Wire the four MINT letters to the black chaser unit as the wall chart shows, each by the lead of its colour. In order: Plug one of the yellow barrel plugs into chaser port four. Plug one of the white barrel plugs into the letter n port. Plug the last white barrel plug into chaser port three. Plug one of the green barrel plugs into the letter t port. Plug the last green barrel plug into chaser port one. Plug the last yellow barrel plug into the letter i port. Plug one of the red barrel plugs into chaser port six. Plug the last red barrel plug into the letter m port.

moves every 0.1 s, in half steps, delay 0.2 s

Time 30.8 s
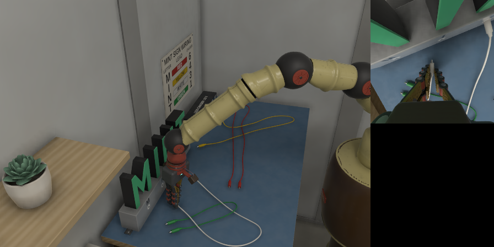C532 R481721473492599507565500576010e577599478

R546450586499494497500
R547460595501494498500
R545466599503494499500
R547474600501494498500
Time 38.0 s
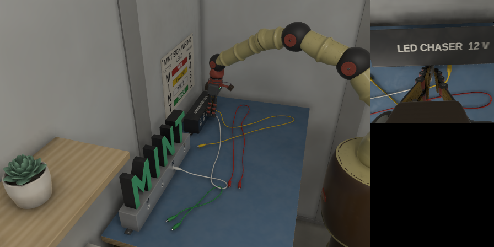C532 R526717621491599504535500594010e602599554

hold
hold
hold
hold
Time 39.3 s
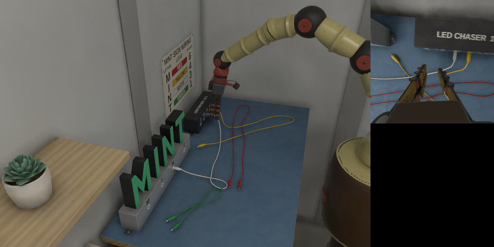C532 R528705596489599503523499597036e607582541

R477492388498476499500
R474494389498474499500
R472494389500474500500
R470494390499474502500
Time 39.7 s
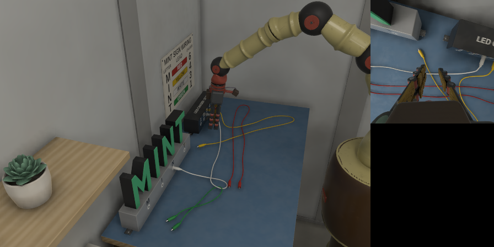C532 R523704572490599501505499600036e607576529

R471496390498472499500
R469496392498472499500
R467498391497472501500
R467498391497472501500
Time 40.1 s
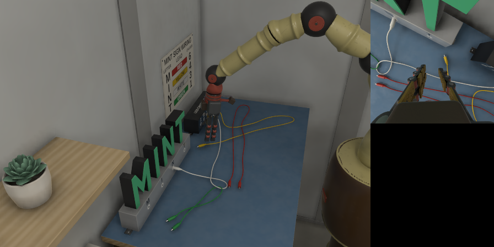C532 R516703549490600499484499599036e604574518

R468498393497474501500
R468498393497474501500
R466498393500474500500
R466498395500472500500
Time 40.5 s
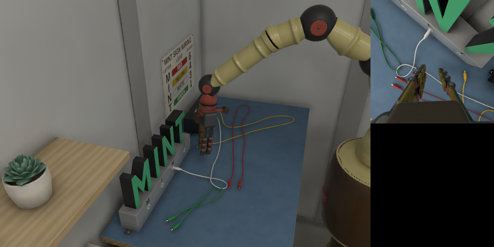C532 R509704525490599497464499593036e601574508

R466500395497474501500
R467502395497474501500
R467502395497474501500
R467504395497476501500
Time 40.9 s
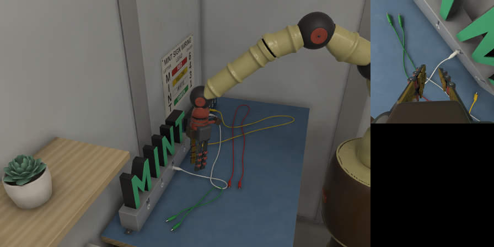C532 R501704501491600495446499584036e596577498

R467504397499478502500
R469508396499478502500
R469512398497478501500
R470514405497482501500
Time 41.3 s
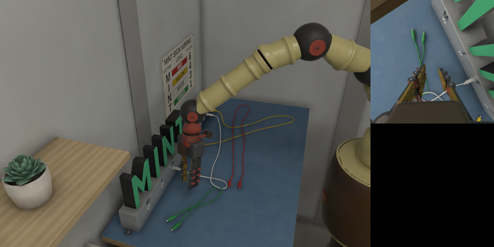C532 R493706478492600494432499573036e590582487

R475516413497486501500
R480516430
R485514445499498502500
R491512462
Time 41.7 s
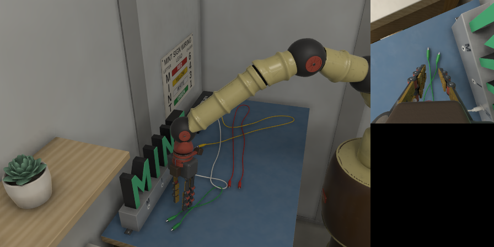C532 R487710457494599492423500564036e584589477

R497510475
R498506484
R499504491
R501500496
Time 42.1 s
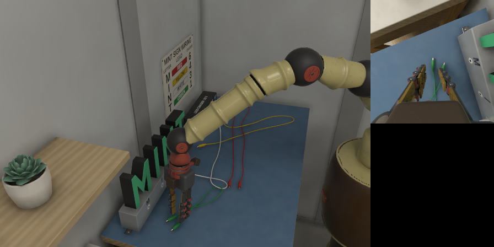C532 R484714449493599493423500564036e581594472

R503498499
hold
hold
hold
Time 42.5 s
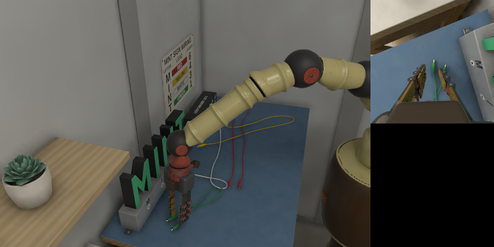C532 R484714448493599492423500564036e581595471

hold
R503496503
R504496506
R504496506
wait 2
R500512504500504500486
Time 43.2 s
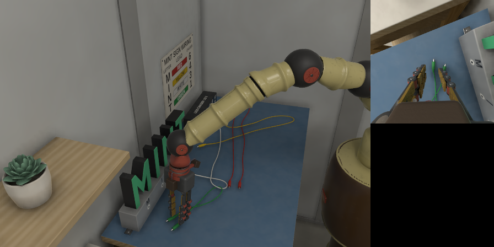C532 R484715448493599492423500564036e581595472

R500526506500510500500
R502534505498512499500
R503532503498510499500
R503526503500506500500
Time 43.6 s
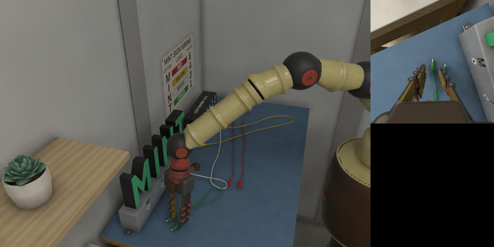C532 R484719449493599492426500567036e580597472

R501516503
R504508501
R504504501
hold
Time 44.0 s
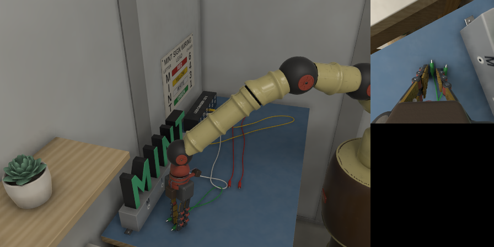C532 R484725449493599493429500570022e578600471

R502500501500500500478
Re488504498
hold
hold
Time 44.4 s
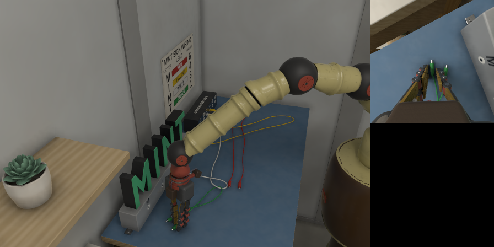C532 R484725449493599493429500570022e578601471

hold
R503498503
hold
hold
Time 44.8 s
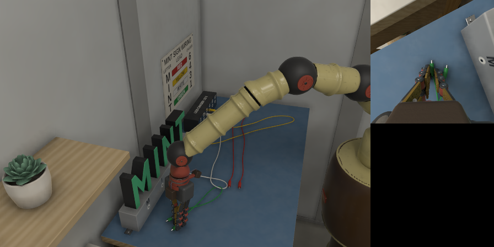C532 R484725449493599492429500570011e577601471

hold
hold
R506480511499502502500
R508460523499506502500
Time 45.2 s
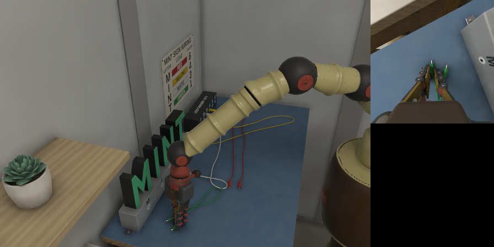C532 R484725449493599492429500570010e577600471

R512438541500514500500
R516430558501522498500
R523430575500528500500
R529438586500530500500
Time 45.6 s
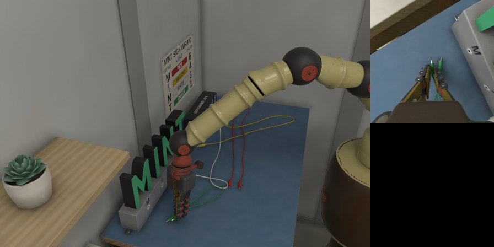C532 R485716456492599493434500575010e581594474

R532452596501534498500
R534464601501536498500
R535476604501536498500
R537482604501538498500
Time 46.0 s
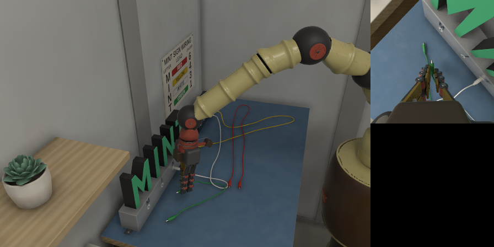C532 R491705475490599495454500589010e588583483

R537490604501538498500
R537494604503538499500
R538500607502538501500
R536502606502538501500
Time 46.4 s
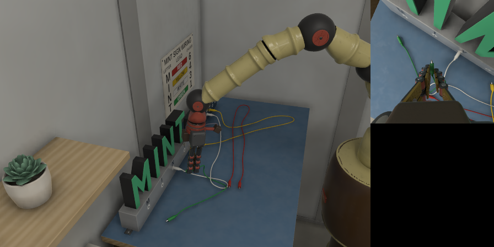C532 R499702497490599497481501598010e594576493

R536508606501536498500
R531514604501534498500
R527530598500532500500
R519542589502530501500
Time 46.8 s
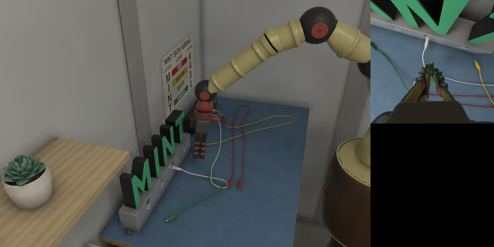C532 R506704520490599501509500600010e598574502

R508548569502526501500
R493546551502520501500
R478530534502514501500
R471510521502510501500
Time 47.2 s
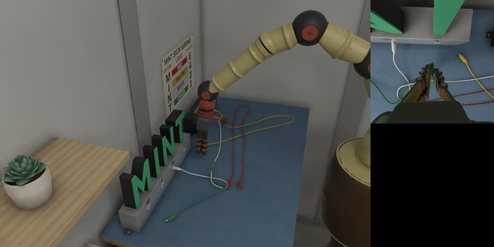C532 R509714538490600503530501595010e596579511

R472498513
R479496509
R487496506
R492496503
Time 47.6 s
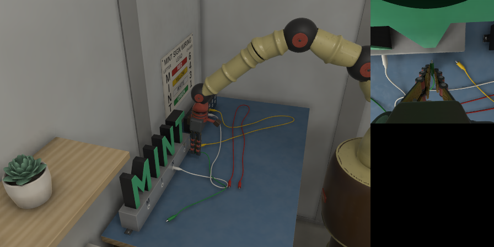C532 R502717542491600504536500593010e591585514

R497498501
R499496502
hold
hold
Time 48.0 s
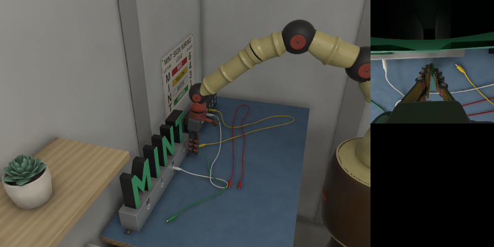C532 R500717543491599504536500593010e590586515

hold
hold
R501496498
R501496496
hold
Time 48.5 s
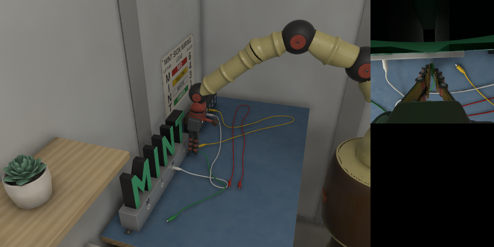C532 R500717543490599504536500593010e590587515

hold
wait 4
R497496501
R493496502
R493496502
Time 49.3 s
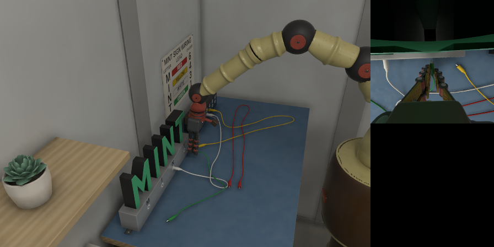C532 R500717543490599504536500593010e590586515

R495496502499500502500
R495498502
R495498502
R492496503501500503500
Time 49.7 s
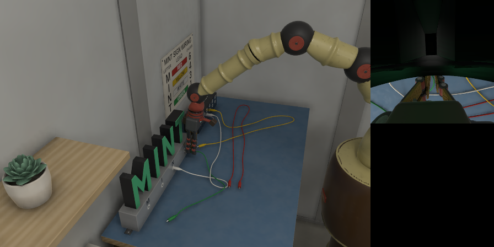C532 R498717543490599504536500593010e589587515

R487496506
R484496507501500503500
R482496508502500505500
R482496508
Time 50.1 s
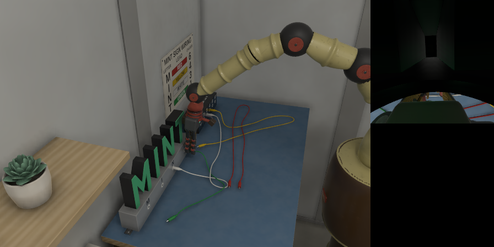C532 R497717544490599504536500593010e588589515

R484496507
hold
hold
R492496503
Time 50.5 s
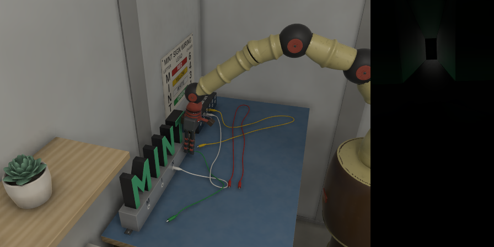C532 R496717544490599504536500593010e587590516

R497496501501500503500
R502496501500500500500
R504496500
hold
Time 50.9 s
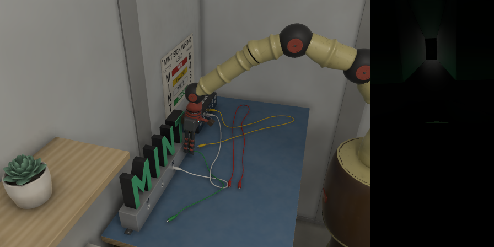C532 R496717544490599504536500593010e587590515

R504496500
hold
hold
hold
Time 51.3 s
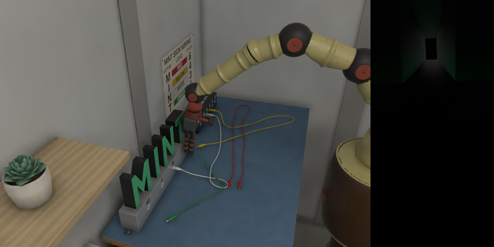C532 R496717544490599504536500593010e588589515

R504496500500500500515
hold
hold
hold
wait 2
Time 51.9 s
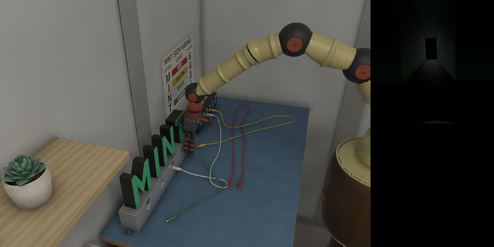C532 R496717544490599504536500593012e588589515

hold
hold
R503496499
hold
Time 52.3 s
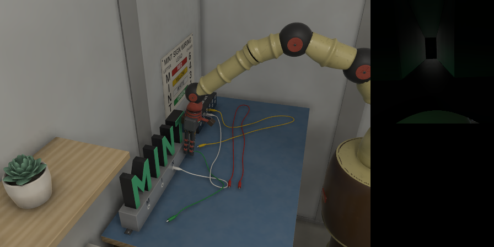C532 R496717544490599504536500593026e588589515

hold
hold
R508478495
R517460485
R524446460500490500500
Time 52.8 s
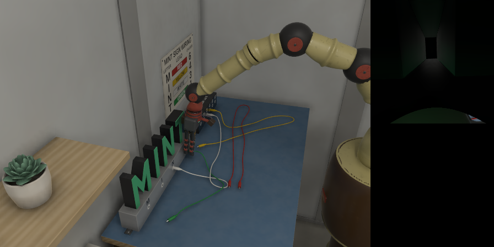C532 R497716544490599504536500593026e588589515

R530448434498480499510
R522458414498472499500
R511474404501466498500
R496486400501462498500
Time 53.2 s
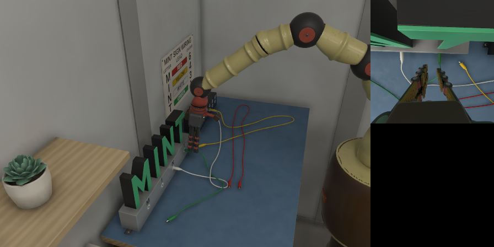C532 R501706534489599503526500596026e594580510

R484492404499460497500
R477494410498460499500
R474496413498462499500
R472498416498462499500
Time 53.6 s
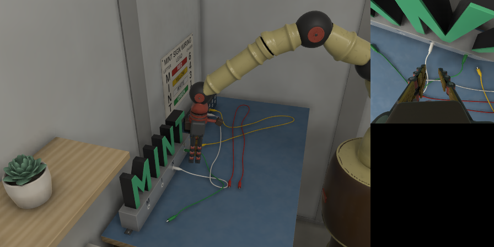C532 R499704513490599500498499600036e595577501

R471498418498462499500
R470500418497462501500
R468502415499462502500
R469508413499460502500
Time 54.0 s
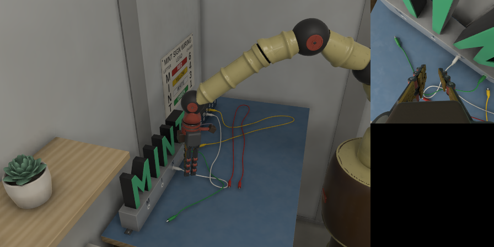C532 R493704494491600497469500595036e591580493

R469512413500462500500
R472518416498466499500
R475520420497470501500
R483522433497478501500
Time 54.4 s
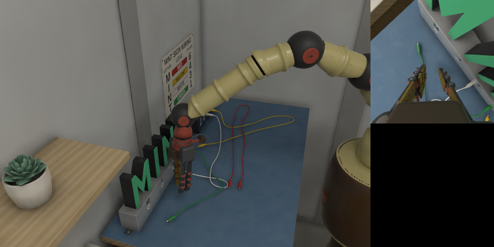C532 R485707474492600495443500582036e585586485

R490520449499486502500
R494516466
R497512475
R499508487
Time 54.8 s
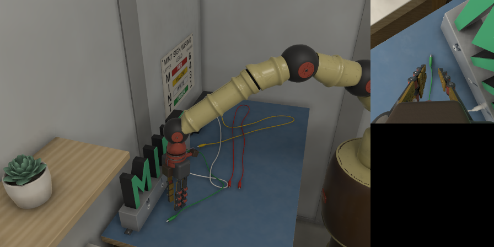C532 R481712461493600494432500573036e580594478

R500506494
R501500496
hold
hold
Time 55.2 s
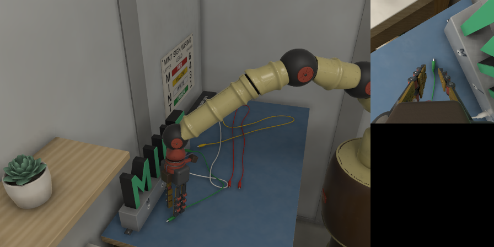C532 R480715457493600493432500573036e579596476

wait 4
R503496503
hold
hold
hold
R500510504500504500487
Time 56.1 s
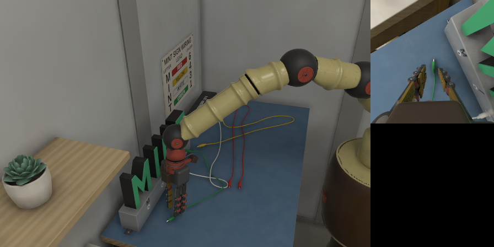C532 R480715457493599493432500573036e579596476

R500526506500510500500
R502534505500514500500
R502530505499512502500
R503524503499506502500
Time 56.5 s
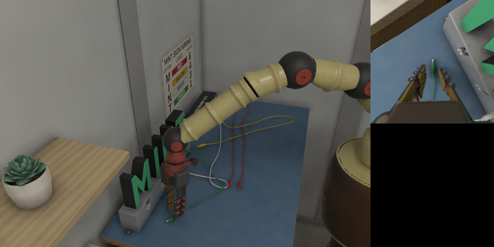C532 R480719458493600494435500576036e578598476

R504518501
R502510501
R502504501
R501500503
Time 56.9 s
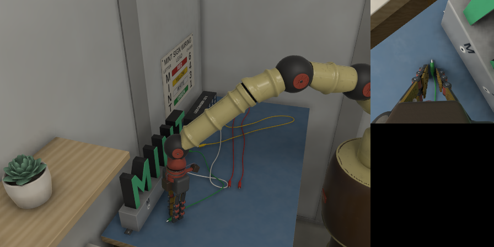C532 R480725458492599494439500579022e577601476

R501500503500500500477
hold
hold
hold
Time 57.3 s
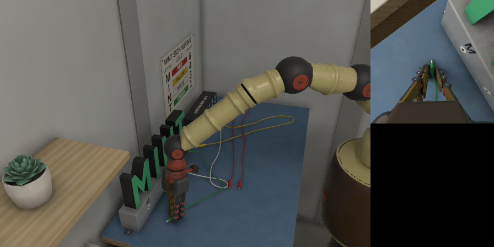C532 R480725458492600494439500579023e576602476

R504500501499500502500
hold
hold
hold
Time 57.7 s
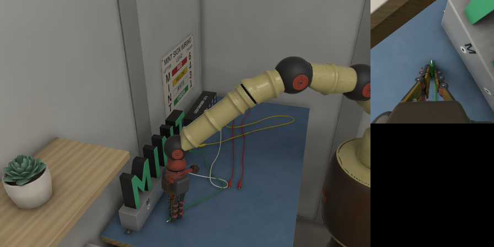C532 R480725458492599493439500579011e576602476

hold
R503498503
hold
hold
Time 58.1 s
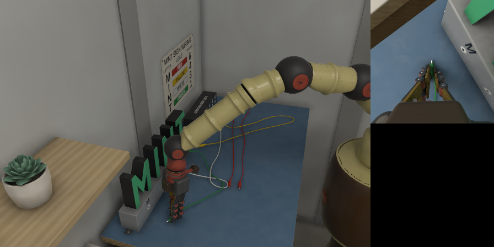C532 R480725458492599493439500579010e576602476

R506482511500502500500
R512464524
R520442544500508500500
R528434562500512500500
R533438577500516500500
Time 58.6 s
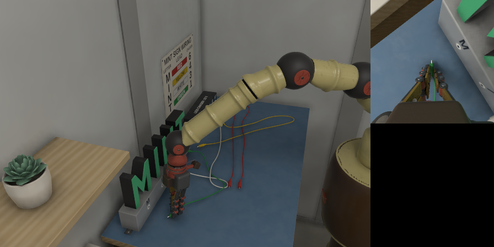C532 R481721462492599494440500580010e578599477

R536448589501518498500
R541460595501520498500
R542466598501520498500
R543472600501522498500
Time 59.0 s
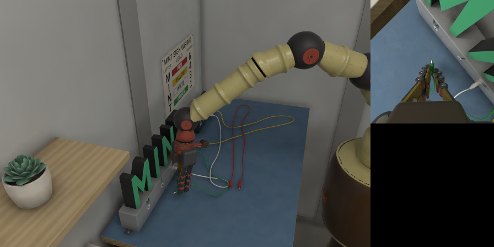C532 R488709479490599494451500587010e585587485

R542478602501522498500
R544484603501522498500
R544486603501522498500
R544490603503524499500
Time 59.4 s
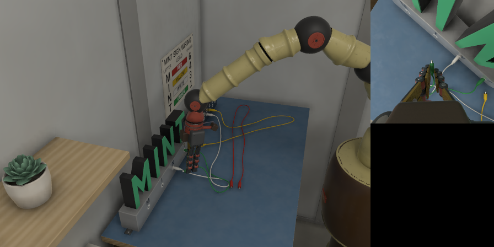C532 R497704501490599496465501594010e593579495

R543492605502524501500
R544494603500524500500
R544496603501522498500
R543498605503522499500
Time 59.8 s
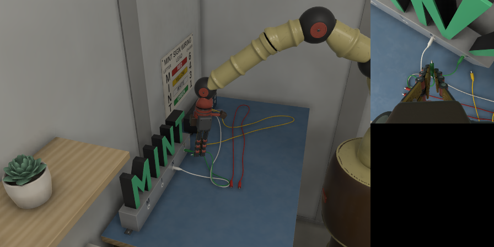C532 R506702523489599498483500599010e599575504

R543498605503524499500
R544498603500524500500
R542500602500522500500
R542502602503522499500
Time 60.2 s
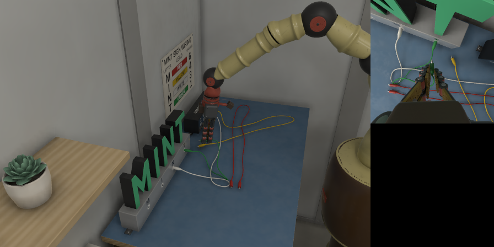C532 R515703546490599500500501600010e603573514

R540506601503522499500
R538508601502522501500
R538514601502520501500
R532526594503518499500
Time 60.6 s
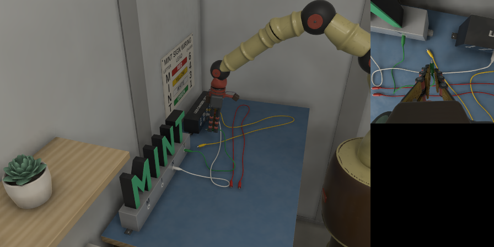C532 R524704568490599501517501599010e607574524

R523538586503518499500
R506546567503516499500
R492544548502512501500
R478528530502508501500
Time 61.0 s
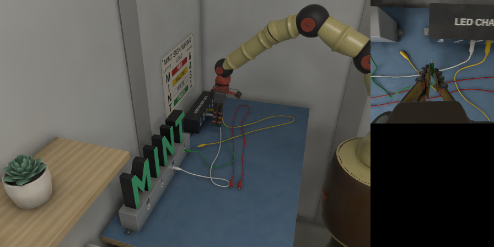C532 R530711589491600502531501595010e607580535

R469508518
R470496510502502501500
R478496507
R486496503
